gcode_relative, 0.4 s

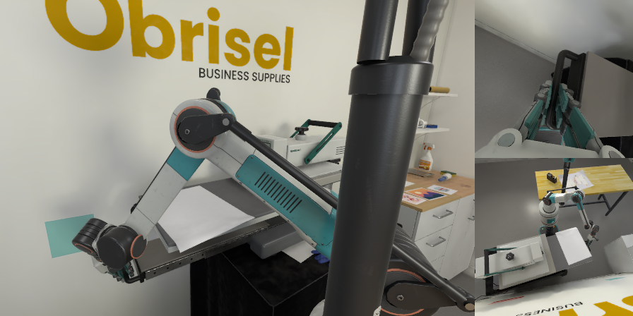R 649 379 965, 42 -28 -87, 1 -95 31, 15. Camera -122 421 1545, 82 -52 -24, -53 -85 2

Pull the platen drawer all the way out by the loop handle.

G91 G1 X0.2 Y10.1 Z0.2 A0.0 B0.0 C0.0 S7.0
